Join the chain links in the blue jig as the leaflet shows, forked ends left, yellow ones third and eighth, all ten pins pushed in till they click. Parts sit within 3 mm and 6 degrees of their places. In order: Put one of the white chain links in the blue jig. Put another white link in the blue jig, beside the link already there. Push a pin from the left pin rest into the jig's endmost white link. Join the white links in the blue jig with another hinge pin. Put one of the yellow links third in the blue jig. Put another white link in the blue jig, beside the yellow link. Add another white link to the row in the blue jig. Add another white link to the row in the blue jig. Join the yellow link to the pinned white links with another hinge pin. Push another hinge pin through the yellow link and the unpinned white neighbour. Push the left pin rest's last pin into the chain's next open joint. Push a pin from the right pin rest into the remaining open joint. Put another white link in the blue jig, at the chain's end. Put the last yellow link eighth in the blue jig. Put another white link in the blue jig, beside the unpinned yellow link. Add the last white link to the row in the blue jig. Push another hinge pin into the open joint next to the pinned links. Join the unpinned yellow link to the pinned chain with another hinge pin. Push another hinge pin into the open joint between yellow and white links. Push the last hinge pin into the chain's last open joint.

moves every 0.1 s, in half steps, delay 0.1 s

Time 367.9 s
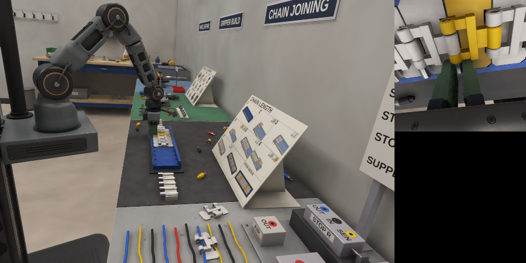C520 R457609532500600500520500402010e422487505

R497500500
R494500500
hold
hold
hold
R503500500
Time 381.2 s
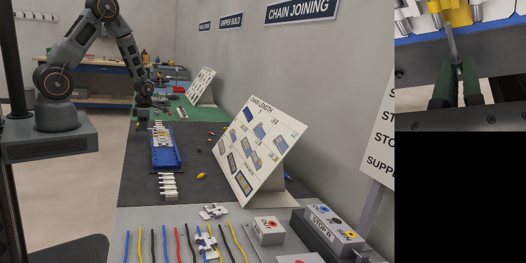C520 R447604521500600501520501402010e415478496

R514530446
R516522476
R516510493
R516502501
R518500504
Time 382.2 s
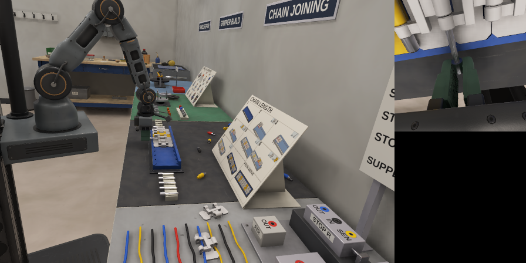C520 R453608512500600500520500402010e421481495

R533500507
R533500507
R533498507
R533498507
R527500507
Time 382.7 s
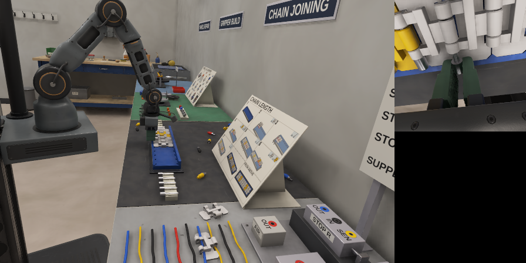C520 R460608513499600500520500402010e424484495

R517500503
R503500500
R496500499
R493500499
hold
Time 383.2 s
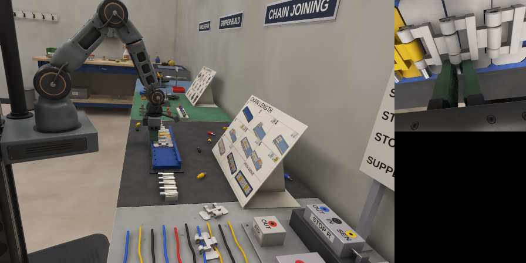C520 R461608513500600500520500402010e424484495

hold
hold
R500500500
R503500500500500500512
R504500501
hold
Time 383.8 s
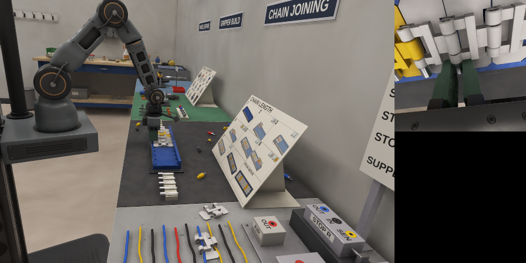C520 R461608513500600500520500402010e424484495

hold
hold
hold
R499496499
R489478492
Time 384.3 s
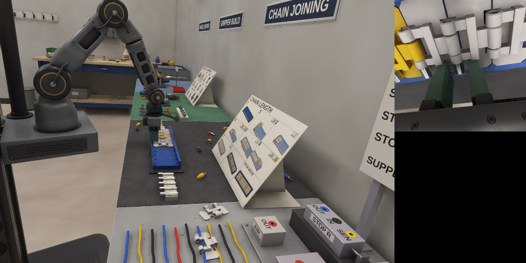C520 R461608514500600500520500402022e424484495

R483460477
R496466439
R514482401
R524492380
R524494377
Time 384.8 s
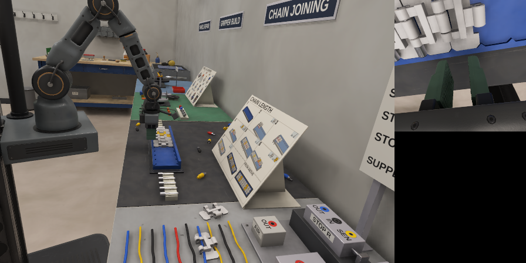C520 R462601495500600501520501402022e420478483

R524498377
R525502376
R525506376
R525510376
R525512378
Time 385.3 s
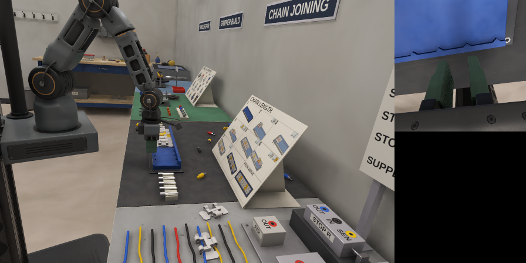C520 R468602463500600501520501402022e424479467

R524512383
R520510404497500500500
R514508429
R507506462
hold
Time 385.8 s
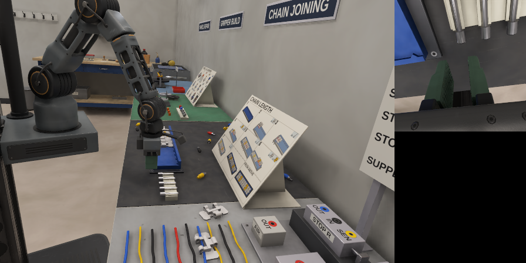C520 R472604441500600501520500402022e427483456

hold
hold
R513514504
R524528507
R524536507
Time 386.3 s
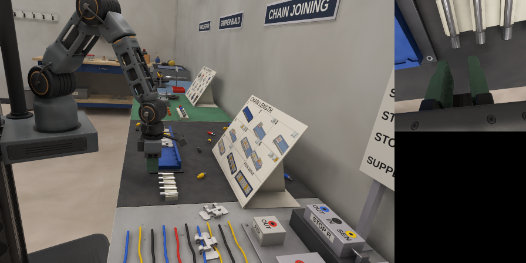C520 R475608441500600500520500402022e430486456

R514534503500500500478
R506522500
R503510500
hold
hold
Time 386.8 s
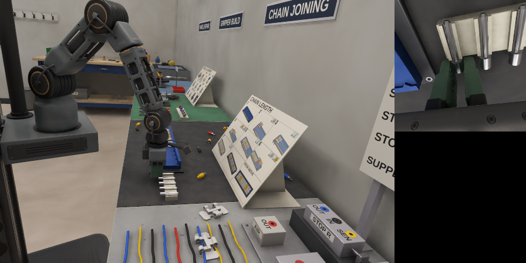C520 R476612442500600500520500402011e434490455

hold
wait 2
R496474501
R487450507
R473450538
R462468575
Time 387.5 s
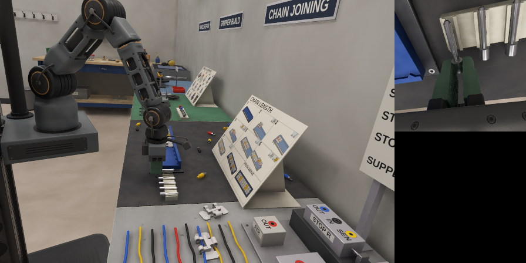C520 R473605445501600500520500402010e428484458

R456484600
R452496610
R449502613
R449502613
R451502615
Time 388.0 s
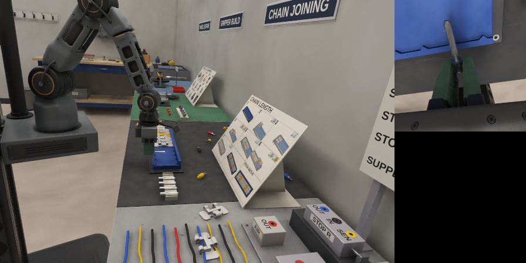C520 R462603470500600499520499402010e421477473

R452502613
R456508606
R462514592
R477524568
R493528547
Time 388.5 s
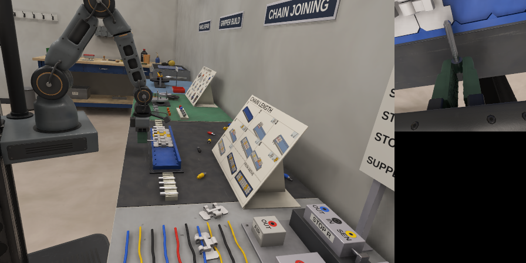C520 R451605497500600499520499402010e419478487

R506520523
R513508510
R516500504
R517500503
R510500501
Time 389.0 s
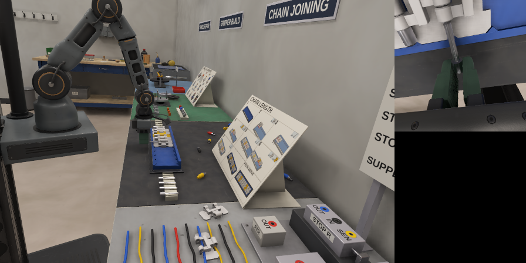C520 R454608502500600500520500402010e422480490

hold
hold
hold
hold
R511500503500498500500
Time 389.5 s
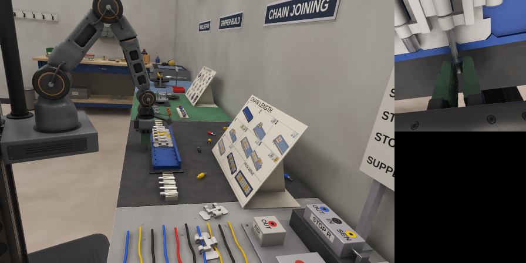C520 R454608502500600500520500402010e422480490

R523498506
R530500507
R533500507
R533500507
R534498508
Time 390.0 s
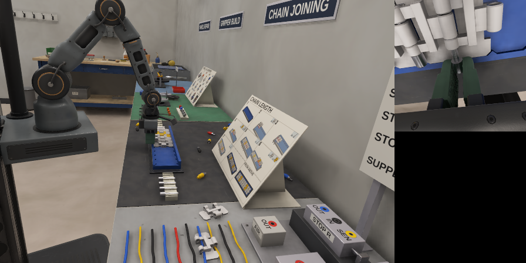C520 R460608504499600500521500402010e425482490

R527500507
R518500504
R503500500
R493500499
hold
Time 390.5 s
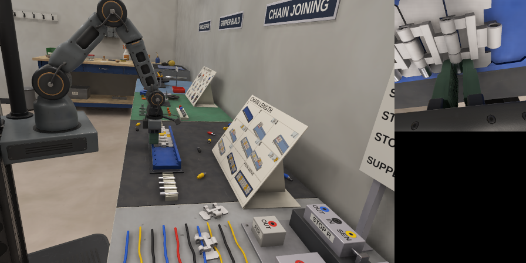C520 R463608504500600500521500402010e426483490

R494498500
hold
hold
R500500500
R503500500500500503512
hold
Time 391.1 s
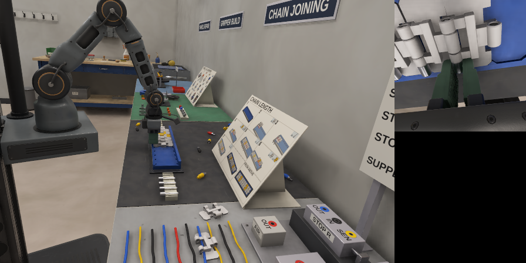C520 R463608504500600500521500402010e426483490

hold
R501500501
hold
hold
R499496499
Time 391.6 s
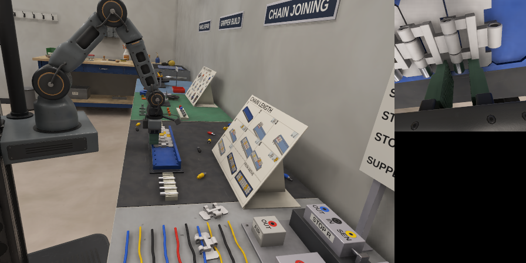C520 R463608504499600500521500402022e426483490

R490480499
R483462497
R484438496
R492424497
R496432499
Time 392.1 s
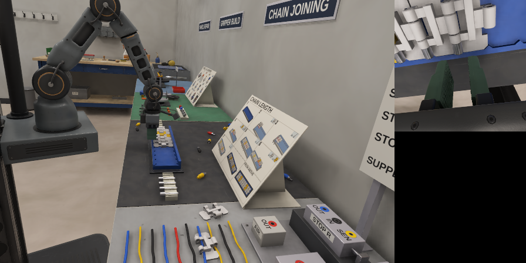C520 R460598504500600500521500402022e416476486

R499450499
R500472500
hold
hold
hold
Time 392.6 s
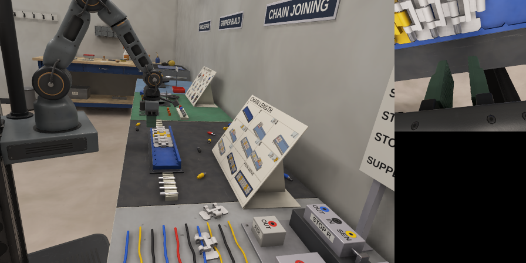C520 R460589504499600500521500402022e411473484

B502500503
B508500512
B518500527
B528501545
R501502504500498500500 B536502561
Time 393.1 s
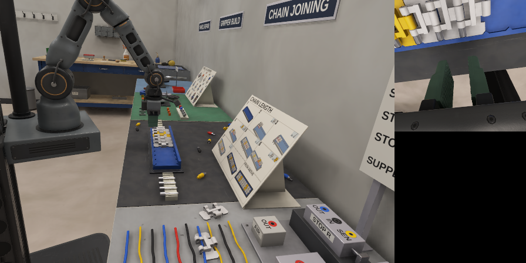C520 R463589509500600500523500403022e415473490

B543504573
R499500501 B549505580
B552506583
B554506583
B555506581
